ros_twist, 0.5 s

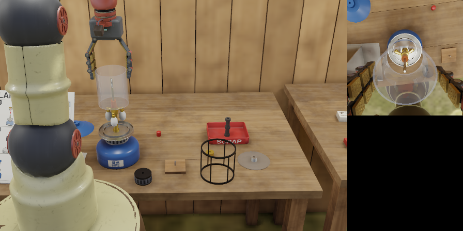R 597 -17 322, 0 0 -100, -4 -100 0, 99. Base. Camera -600 -268 825, 88 4 -48, 4 -100 -1

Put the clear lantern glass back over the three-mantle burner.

twist: {linear: {x: 0.001, y: 0.000, z: -0.161}, angular: {x: 0.00, y: 0.00, z: 0.00}}
gripper: {position: 0.091}
cmd_vel: {linear: {x: 0.000, y: 0.000}, angular: {z: 0.000}}
